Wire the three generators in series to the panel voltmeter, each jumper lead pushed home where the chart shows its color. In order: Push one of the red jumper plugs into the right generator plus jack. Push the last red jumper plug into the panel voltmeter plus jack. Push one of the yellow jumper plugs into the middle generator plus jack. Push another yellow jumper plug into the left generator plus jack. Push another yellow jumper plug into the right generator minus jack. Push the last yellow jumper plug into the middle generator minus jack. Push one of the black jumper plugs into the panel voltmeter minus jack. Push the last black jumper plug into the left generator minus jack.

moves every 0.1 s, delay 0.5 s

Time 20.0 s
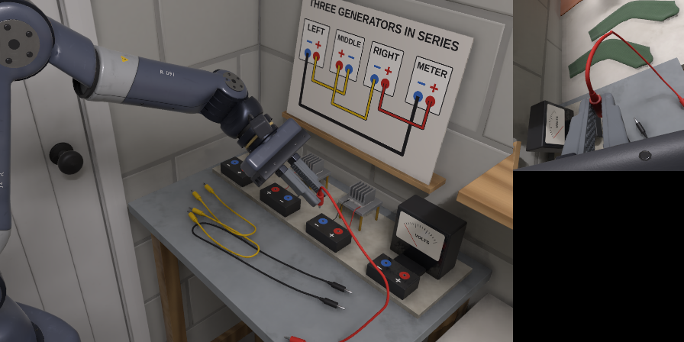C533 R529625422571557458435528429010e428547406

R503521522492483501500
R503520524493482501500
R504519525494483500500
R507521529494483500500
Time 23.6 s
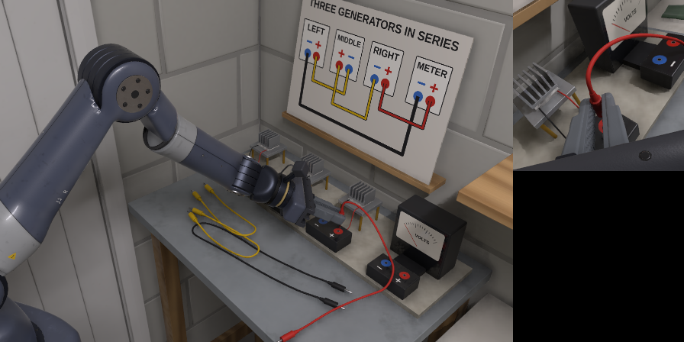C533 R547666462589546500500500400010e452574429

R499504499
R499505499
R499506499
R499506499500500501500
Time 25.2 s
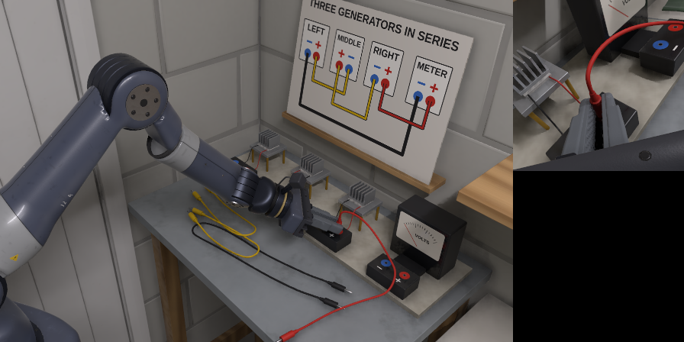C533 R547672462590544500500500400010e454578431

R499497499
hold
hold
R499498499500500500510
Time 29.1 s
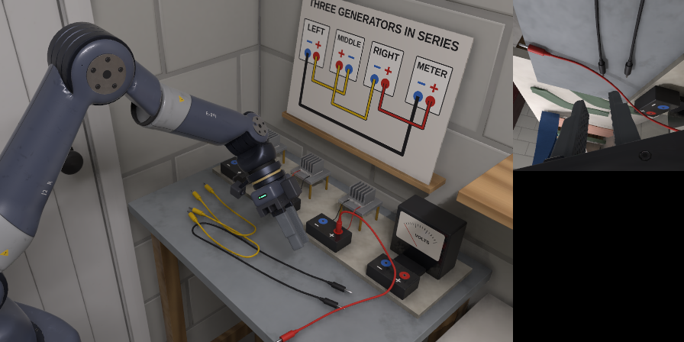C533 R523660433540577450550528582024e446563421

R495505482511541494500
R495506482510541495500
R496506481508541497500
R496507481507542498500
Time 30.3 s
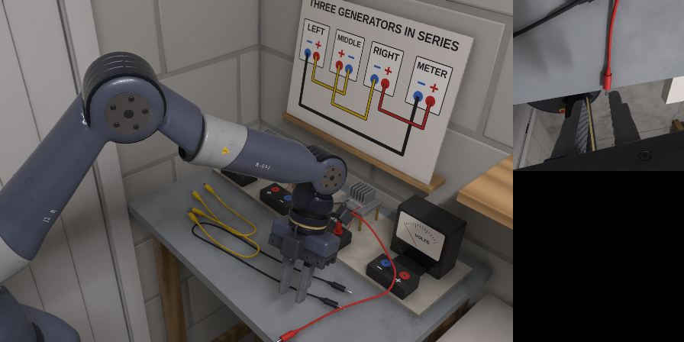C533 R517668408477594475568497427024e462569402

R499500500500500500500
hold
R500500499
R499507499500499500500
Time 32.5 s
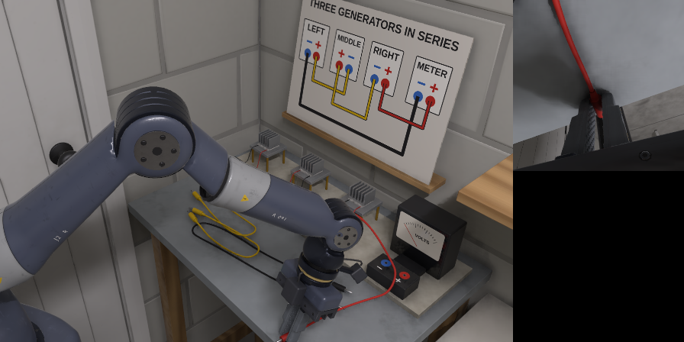C533 R516684402468593480554500416010e469578400

R508465504509500493500
R514463507517500491500
R517468508523499490500
R518475508526498489500
R519479509528498488500
R521480510528498486500
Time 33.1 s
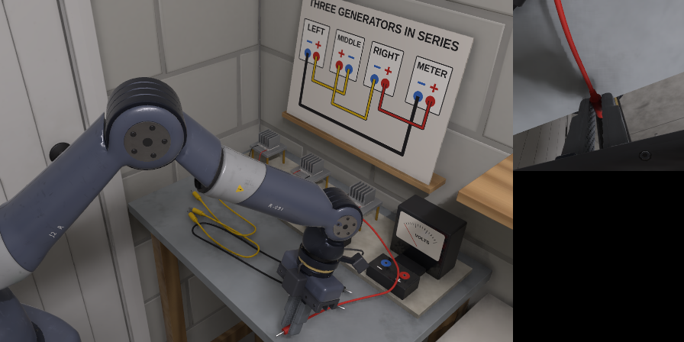C533 R518675403474595485554502416010e464571398

R524482512527499483500
R525484513525500481500
R528486514524501479500
R531487515522502478500
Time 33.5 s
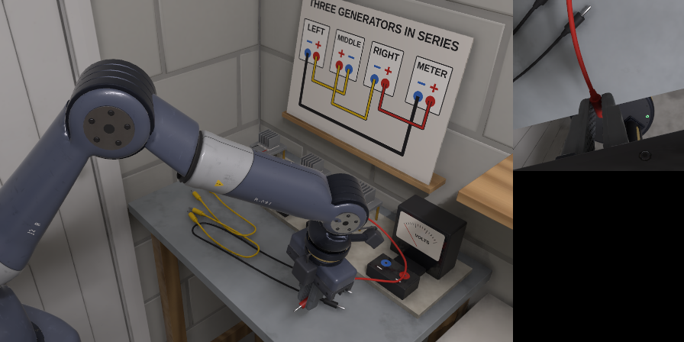C533 R526663407490597521558523422010e459564389

R534490517518504476500
R538492519516507474500
R541495521512510473500
R541500521507513475500
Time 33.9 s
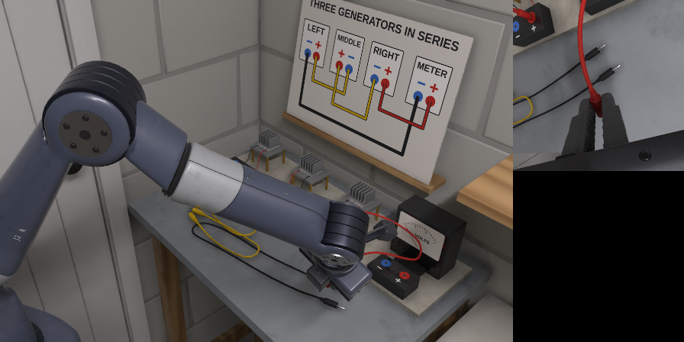C533 R538656412516581556567533434010e457562382

R539506519502515478500
R536512518498515481500
R530520516497512487500
R523524513497508494500
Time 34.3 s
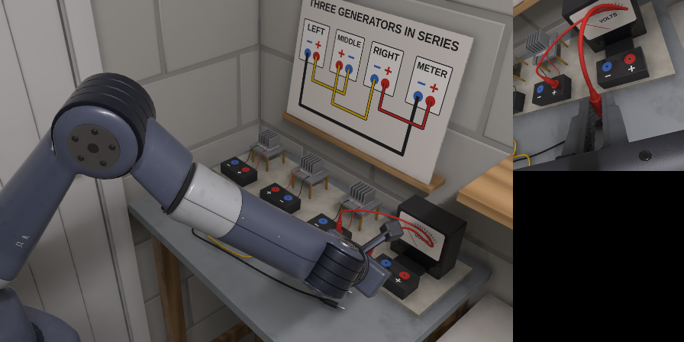C533 R555653420548555569572521433010e461566382

R514523509498504498500
R505517505
R501509503
hold
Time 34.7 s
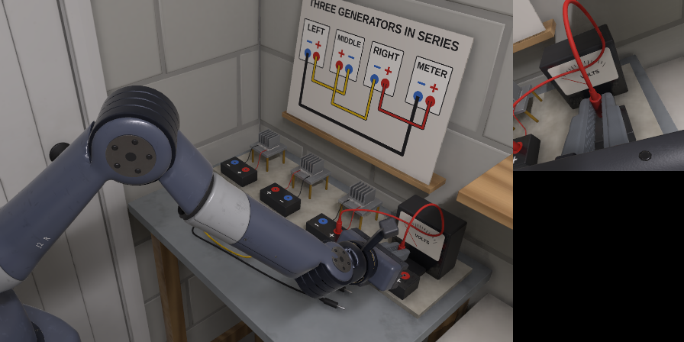C533 R570657427573539556560503420010e468574389

hold
hold
hold
hold
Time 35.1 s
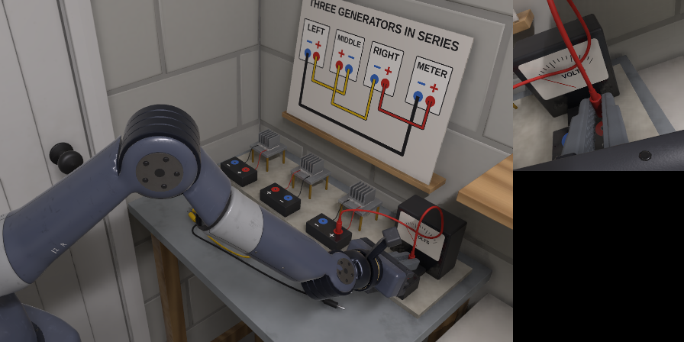C533 R575665429576538553557500418010e472581392

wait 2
R498501501
R497502502
R496503502
R496504502
R498504501
R499504500
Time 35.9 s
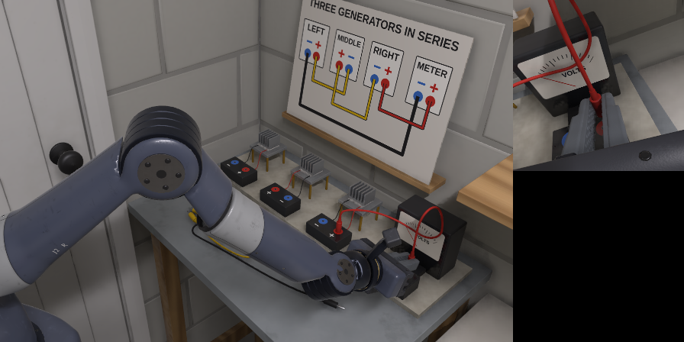C533 R575665430576538553557500418010e472581392

R499504499
R499504499
R499505500
R499506500
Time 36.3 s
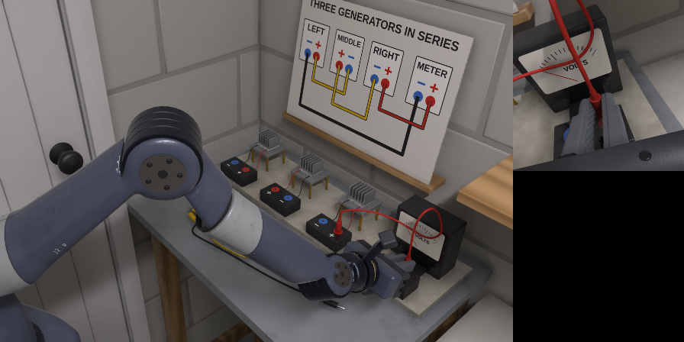C533 R573667431575539553557500418010e473582393

R499507500
R499508500
R499506500
R499508500
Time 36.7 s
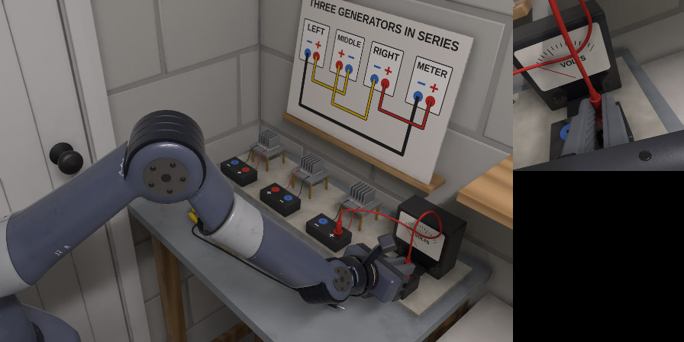C533 R574669430576538553557500418010e474583393

R499510500
R499511501
R499513501
R499511500
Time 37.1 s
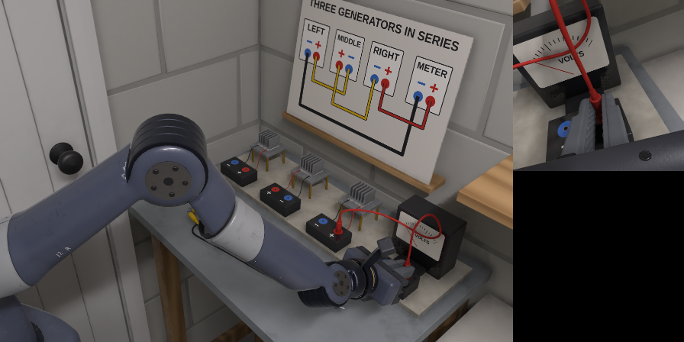C533 R574670430576537553558500418010e474584393

hold
hold
R499506500499500502500
R499501500
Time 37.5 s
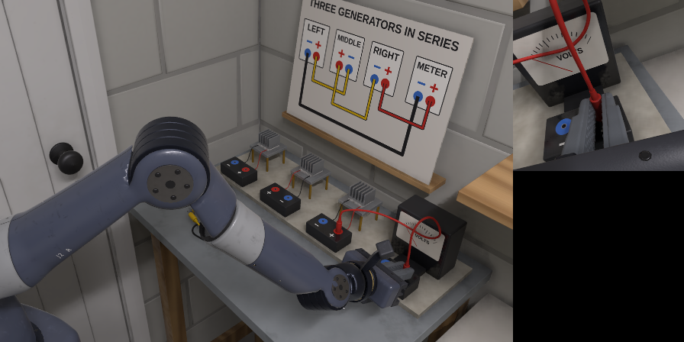C533 R574672430576537553557500418010e475585393

R499499500
R498498500
R498498500500500500500
hold
hold
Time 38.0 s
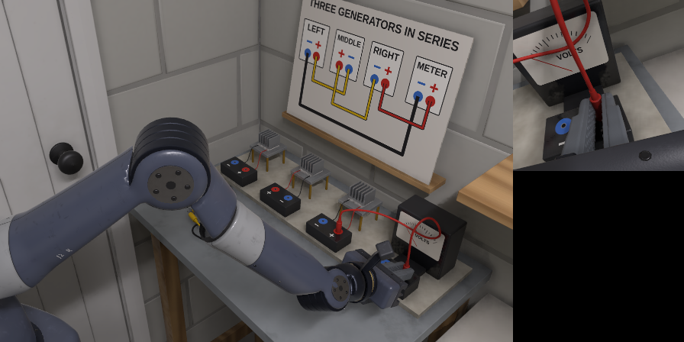C533 R574672430576537554558500418010e475585393

R498499500500500500510
hold
R499500500
hold
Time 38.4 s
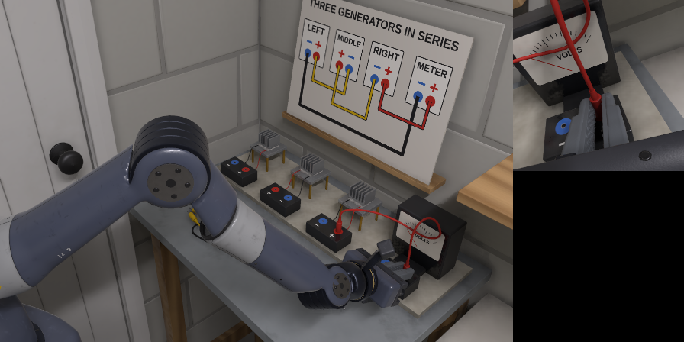C533 R574672430576538553558500418010e475585393

hold
R499499500
hold
hold
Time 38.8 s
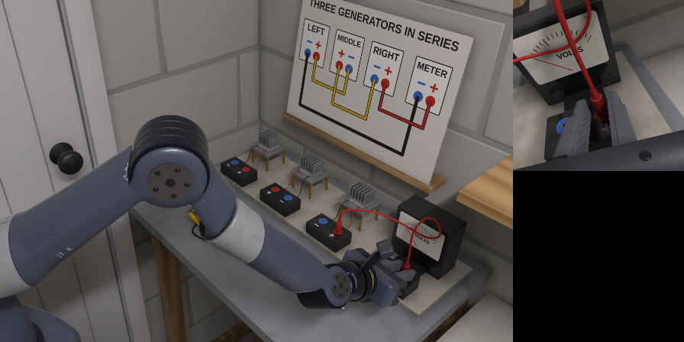C533 R573672430576538553557500418020e475585393

R490493495500501501500
R480486491498500501500
R473481493491493497500
R469482500484485492500
R470485507477478486500
R473490511473473481504
R474493514472470479500
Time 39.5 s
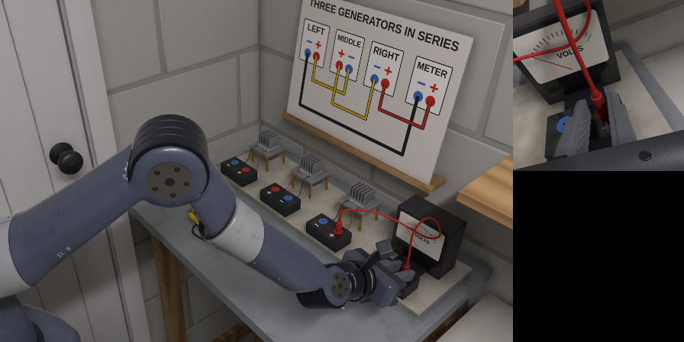C533 R571670429576539553557500418020e472580392

R474494517474469479500
R472495520475468479500
R471495522477468479500
R469496525478467478500
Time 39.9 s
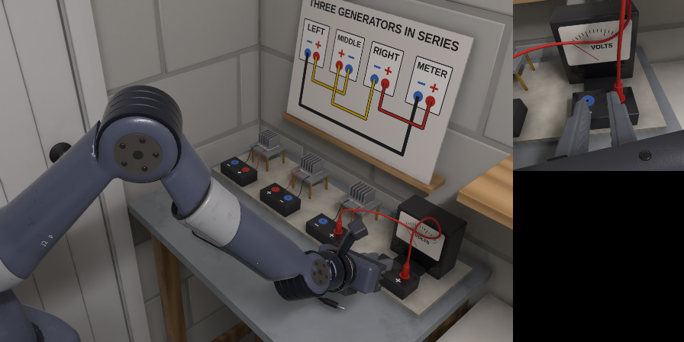C533 R558663430568543559573470438020e465571390

R468498527479466478500
R468498528482466479500
R467499529483465480500
R467500531484465480500
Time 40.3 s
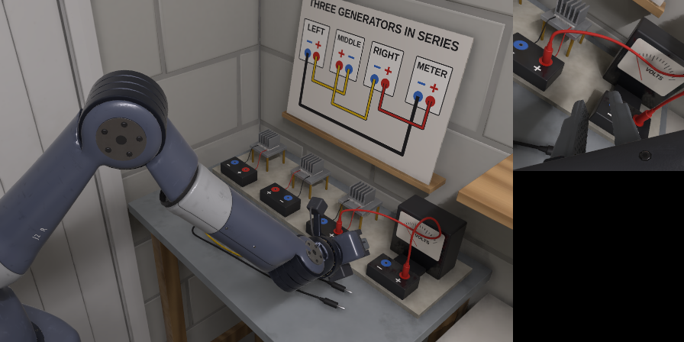C533 R547661438552550569573432494024e461566391

R466500532486464479500
R466501532488464479500
R466502532488463479500
R465503534489462479500
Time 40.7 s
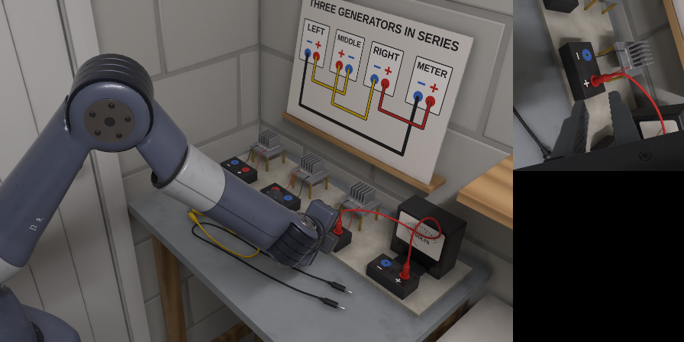C533 R533660450532558575536419547024e457563396

R465503534490462480500
R466504533491462480500
R467505533492461480500
R468505533493461481500
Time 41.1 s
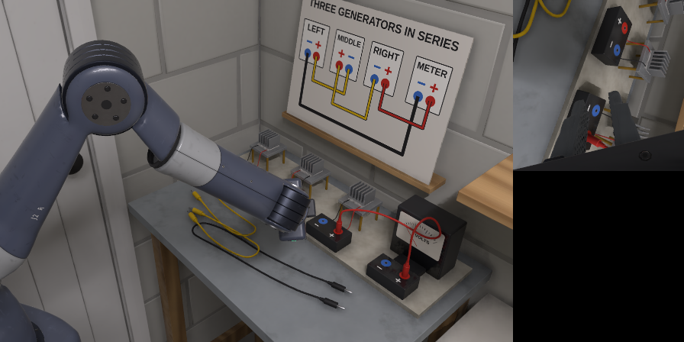C533 R519661464511567573478430568024e454562404

R468505533494461481500
R467506533494460481500
R467507533495460482500
R464510536495460483500
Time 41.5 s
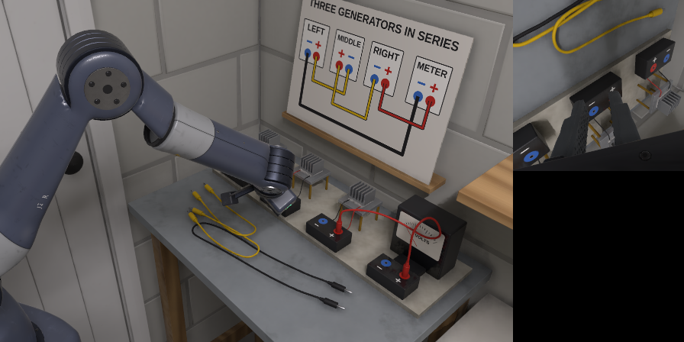C533 R504662479493578563424455547024e450562414

R462513539496462485500
R468513534498473490500
R474514527499482495500
R483513517499491498500
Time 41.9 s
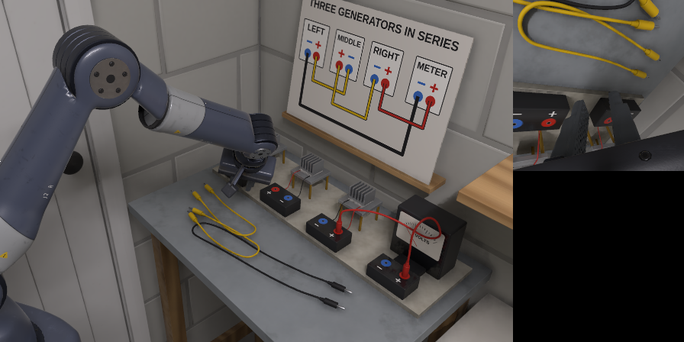C533 R490665494483587547401484494024e445565425

R491511509499497500500
R496505503
hold
hold
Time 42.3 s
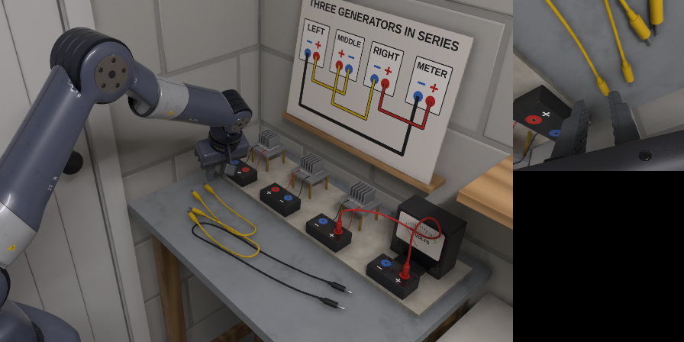C533 R476671510480592533415500448024e441571438

hold
hold
hold
R500499498
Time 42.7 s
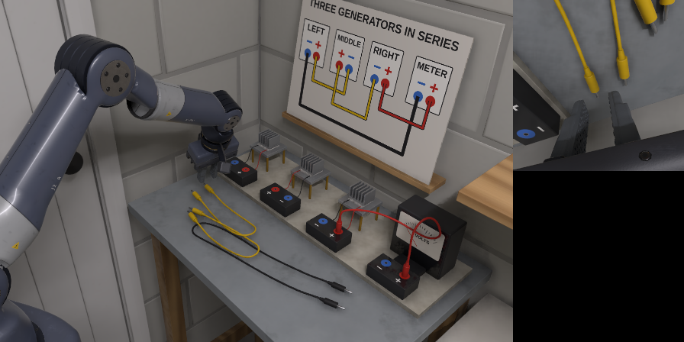C533 R472675514479593530418500443024e440573440

hold
R500499498
hold
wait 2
R502508501
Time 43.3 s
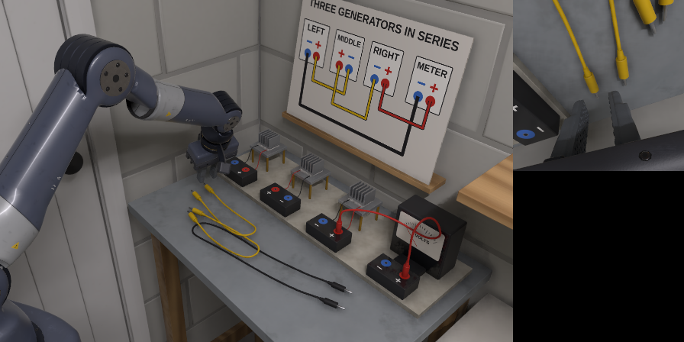C533 R472675513479593531417500444024e440573440

R503516502
R502518502
R501515500
R500512499
R500508499
hold
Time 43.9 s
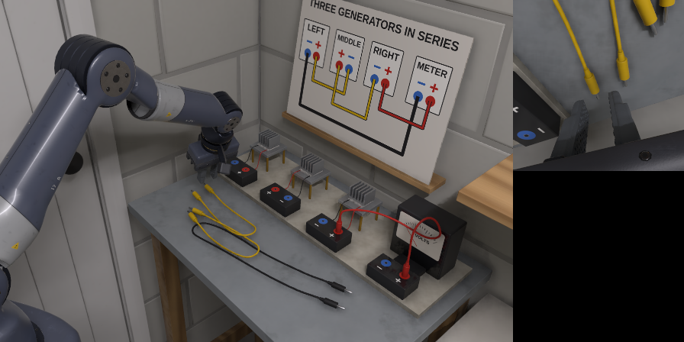C533 R473678513479593530417500444024e442576441

hold
R500500499500500500475
hold
hold
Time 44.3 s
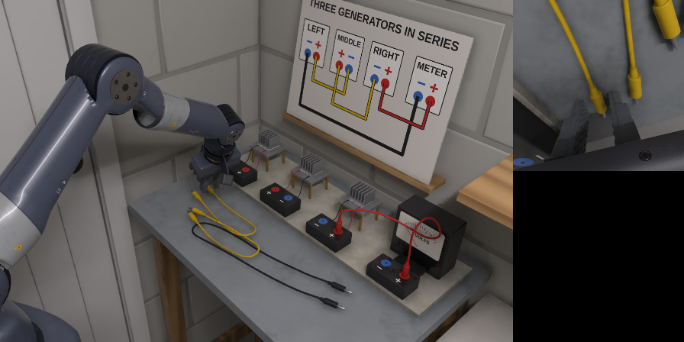C533 R473684514479593531417500444024e443579443

hold
hold
hold
hold
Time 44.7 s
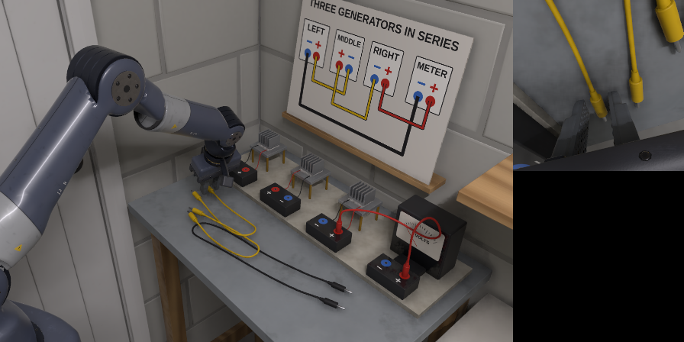C533 R473684514479593531417500444014e443579443

hold
R501488498501500498500
R504476496501499495500
R507471494497495488500
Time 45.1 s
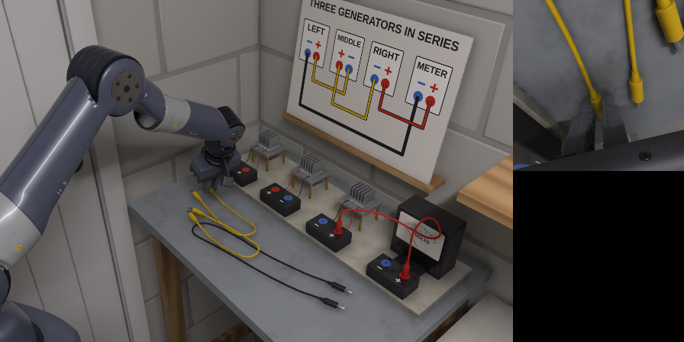C533 R473684514479593531417500444010e443579443

R509475493491492481500
R511480493488490476500
R513483492487488473500
R515486490486487472500
R516487490486487471500
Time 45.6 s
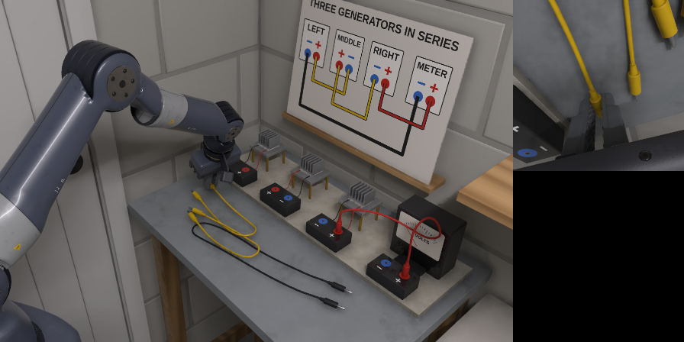C533 R475678513484594530419505442010e440573440

R518489489486487471500
R520490489487487472500
R522491489486485472500
R522492489486484472500
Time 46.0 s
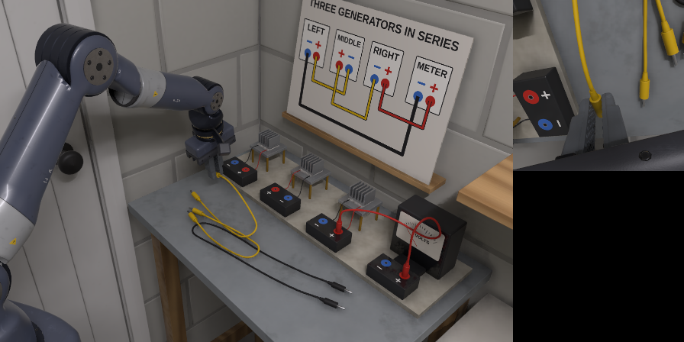C533 R480670510515598513434520428010e431568441

R524494488486482472500
R526496489486481473500
R528498490486480475500
R528499491487480478500
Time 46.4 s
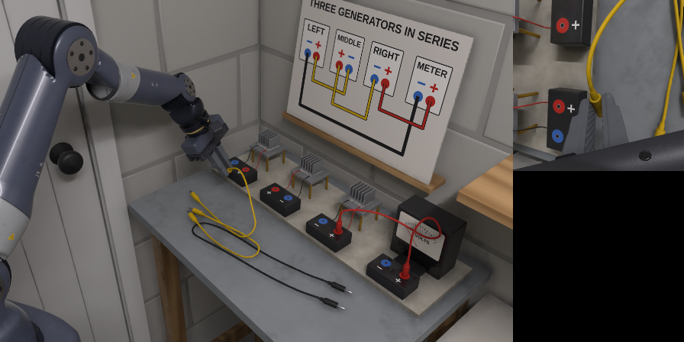C533 R488665505553585501461526412010e425567443

R528501493491484483500
R528503495495489488500
R523504498498495494500
R517503500500500497500
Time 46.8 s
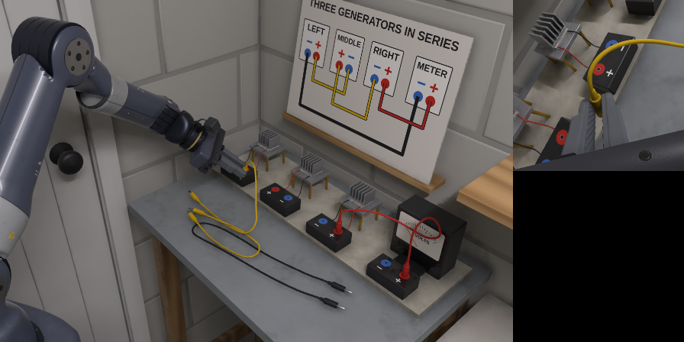C533 R499663501582558505496514401010e426569445

R508501499
R502499499
hold
hold
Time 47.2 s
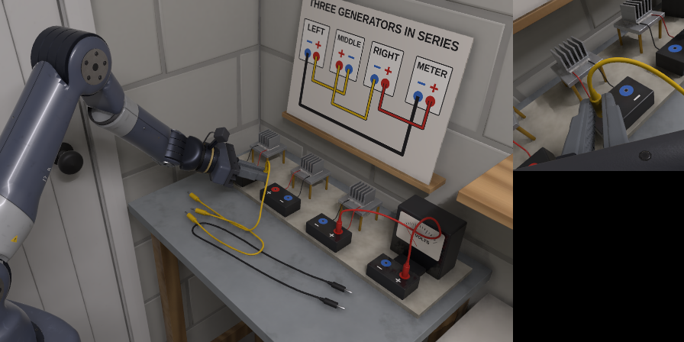C533 R511664498590540517518500402010e433573445

hold
hold
R500500500
R500501501
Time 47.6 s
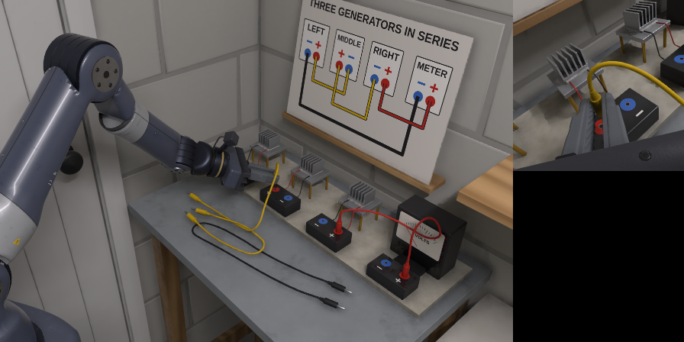C533 R515665499591538516518500402010e434575446

R500502503500500501500
R499503503
R499503503
R500503502
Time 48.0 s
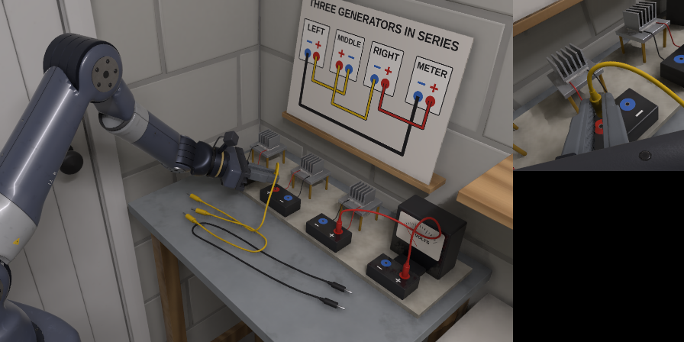C533 R515665499591538516518500402010e434575446

R500504500
R500504499
R500504499
R500504499
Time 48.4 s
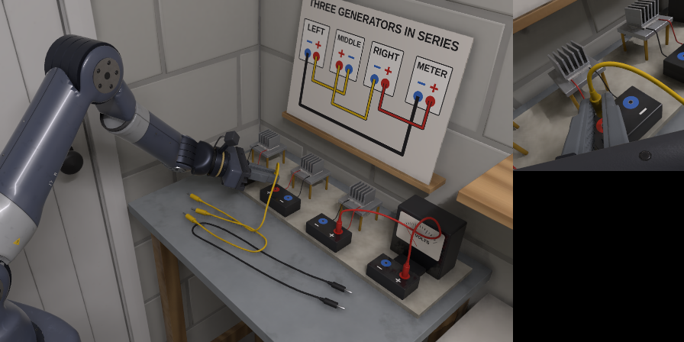C533 R514666500591539516517500402010e434576447

R500505499
R500506499
R500507499
R500506499
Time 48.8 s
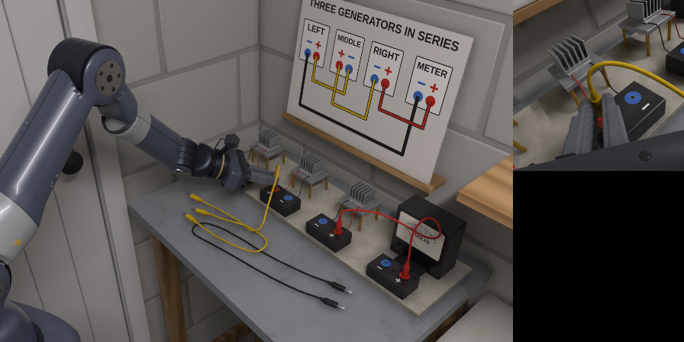C533 R515668501591539516518500402010e435578448

R500507499
R500508499
R500510499
R500511499
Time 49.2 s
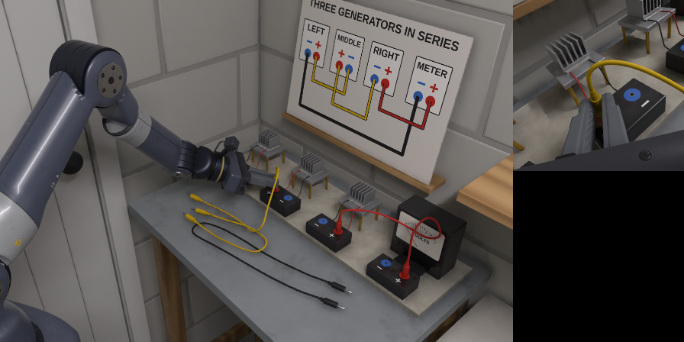C533 R515670501591539516518500402010e435579449

R500511499
hold
R500509499500500502500
hold
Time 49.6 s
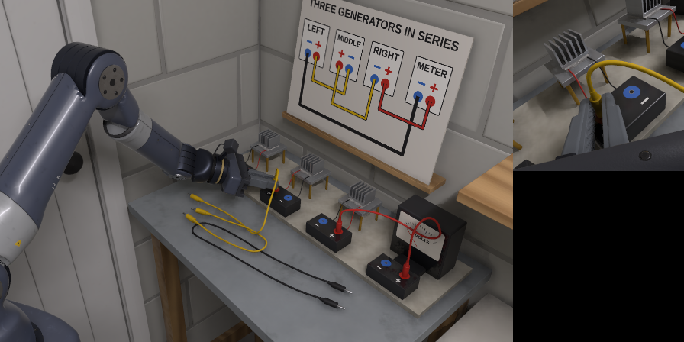C533 R514671501591537516517500402010e435580449

hold
R500505499
R500501499
R500499499
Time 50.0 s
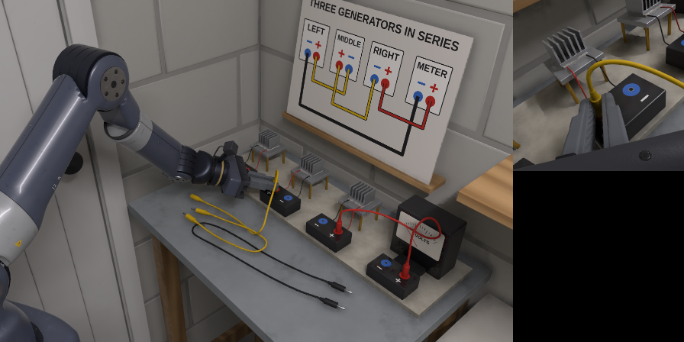C533 R514672501592537516517500402010e435581450

R500497499
hold
hold
R500498499500500499510
hold
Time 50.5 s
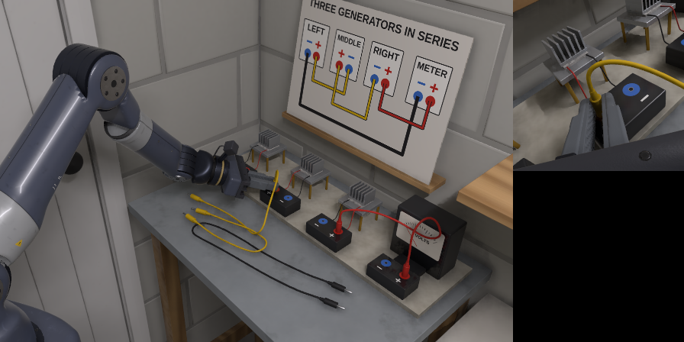C533 R514672501591538516517500402010e435580449

R500499499
hold
hold
hold
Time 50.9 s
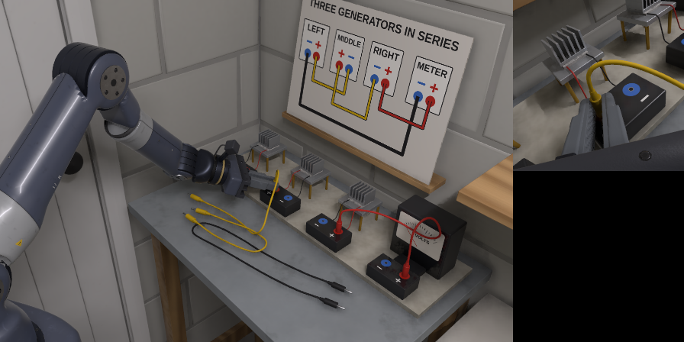C533 R515672501591539516518500402011e435580449

hold
hold
R490493497500498501500
R480487495499498502500
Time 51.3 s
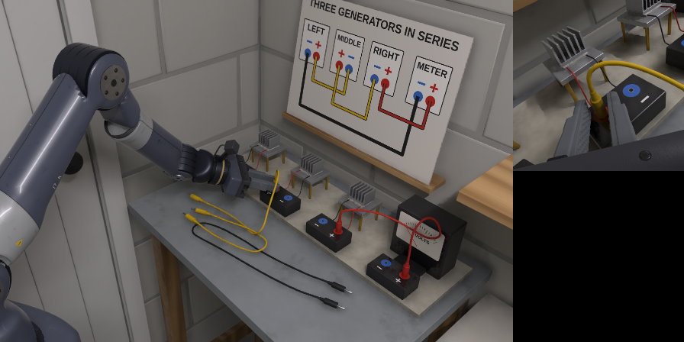C533 R515671501591538516517500402020e435580449

R473481494499502503500
R470480493499507506504
R472481493500512511500
R476486494501517516500
R478491494502518520500
R478494494503517524500
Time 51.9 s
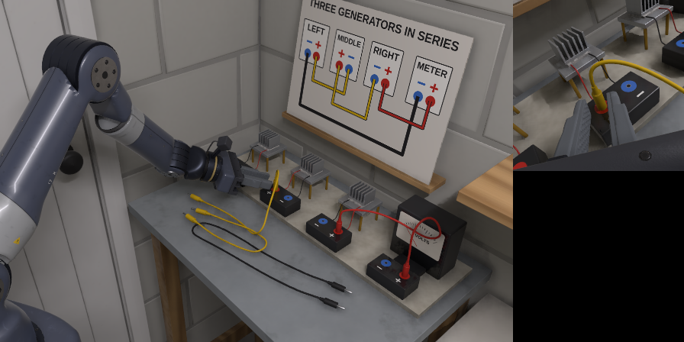C533 R507667499590541516518499402020e431573447

R479497494504515526500
R479499494505513527500
R480501494506510528500
R481502495507508529500
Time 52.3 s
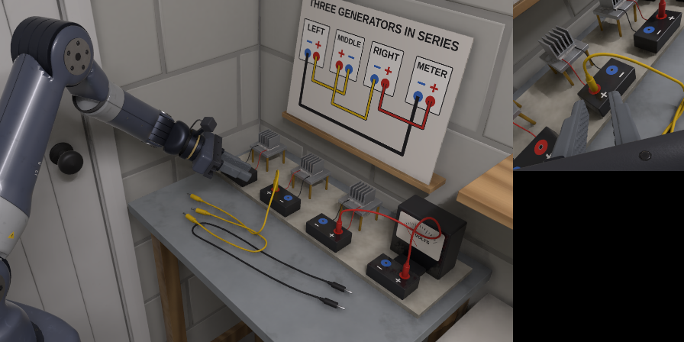C533 R496660497580559498496502400024e423566443

R483505495508507528500
R483506495509506528500
R484507495510505527500
R485508495511505527500
